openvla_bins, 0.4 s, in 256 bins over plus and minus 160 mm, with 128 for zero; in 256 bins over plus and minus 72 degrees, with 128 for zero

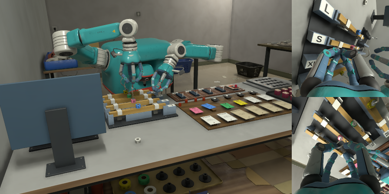R -59 -72 1019, 4 94 33, 97 -12 22, 26, tips 0 -20 123, 20 0 123, 0 19 123, -20 0 123. L 47 -36 1089, -46 85 -24, 15 -20 -97, 1, tips 0 7 124, 7 0 122, 0 -7 122, -8 0 123. Base. Camera 1241, -4 -94 -33

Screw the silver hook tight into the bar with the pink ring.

129 153 136 127 98 118 33 128 132 128 124 128 128 128 124 128 132 128 128 128 128 128 128 128 128 0 128 128 128 128 128 128 128 128 128 128 128 128 128 128 128
